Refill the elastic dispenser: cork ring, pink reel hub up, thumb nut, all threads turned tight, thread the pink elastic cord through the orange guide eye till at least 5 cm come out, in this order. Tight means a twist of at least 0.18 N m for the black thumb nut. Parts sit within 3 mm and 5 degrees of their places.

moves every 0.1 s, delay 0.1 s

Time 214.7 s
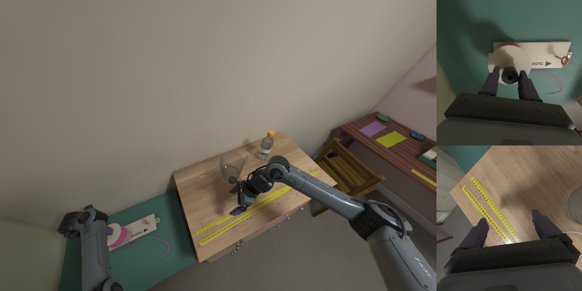C550 R519673310454589493506511599094e611609275 L361710284500600500594500534041e424643230

L500500500500449500500
L500499501499455500500
L501500500499473500500
Le500499501
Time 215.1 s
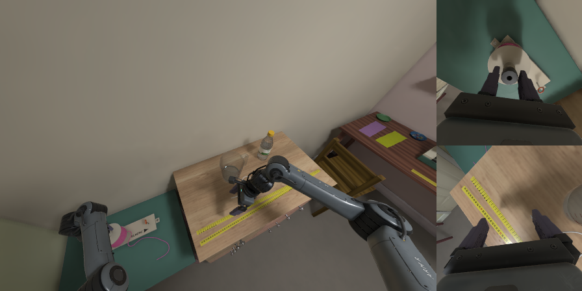C550 R519673310454589493506511599094e611609275 L362710284500600500549500587041e425638239

L500500499500499500500
L499500500500500500488
hold
L500500500
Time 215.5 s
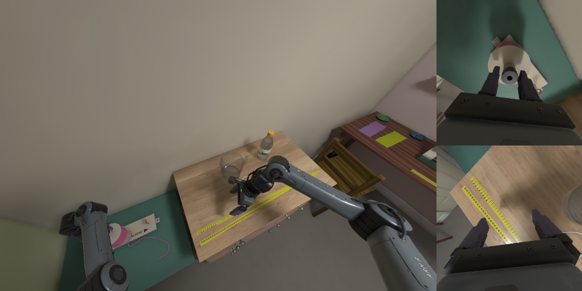C550 R519674310454589493506511599094e611609275 L362711284500600500546500589041e425637239

hold
hold
hold
L500500499500521500500
L500500499500542500500
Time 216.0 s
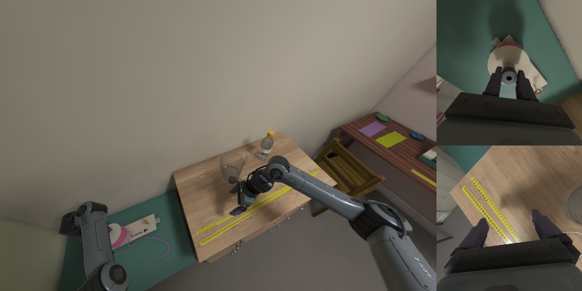C550 R519674310454589493506511599094e611609275 L362711284500600500550500587032e425637239

L500500499500551500500e497514478
L500500499500553500500
L499500499500555500500
L499500499500555500500
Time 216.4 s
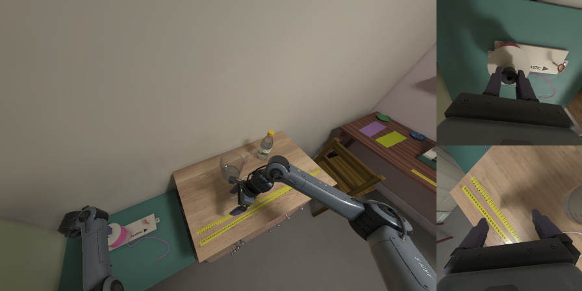C550 R519673310454589493506511599094e611609275 L362710284500600500596500527032e424642231

L499500499500555500500
L499500499500555500500
L499500499500555500500
L499500499500555500500
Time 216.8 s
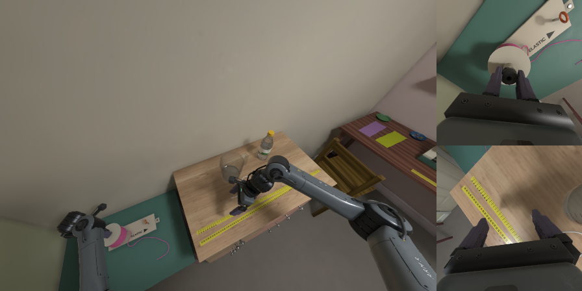C550 R519673310454589493506511599094e611609275 L362710284500600500585500447032e424646224

L499500499500555500500
L499500499500555500500
L499500499500555500500
L499500499500555500500
